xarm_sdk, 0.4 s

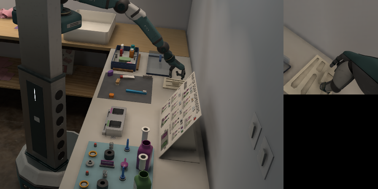R 494 -578 65, 11 7 -99, 43 -90 -1, 38, tips 15 10 124, 15 83 125, 7 44 74. Base. Camera -1257 -1331 1026, 75 43 -51, 54 -84 10
arm.set_servo_cartesian([494.4, -577.7, 65.3, -179.2, -7.2, 25.5])
arm.set_gripper_position(335)
arm.move_thumb(15.0, 10.5, 124.2)
arm.move_index(15.3, 82.9, 125.1)
arm.move_middle(6.5, 43.7, 74.3)
base.move(0.0, 0.0, 0.0)

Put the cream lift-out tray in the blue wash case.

arm.set_servo_cartesian([494.4, -578.4, 61.9, -179.7, -7.4, 25.7])
arm.set_gripper_position(336)
arm.move_thumb(15.1, 10.2, 124.2)
arm.move_index(15.4, 82.8, 125.1)
arm.move_middle(6.6, 43.8, 73.7)
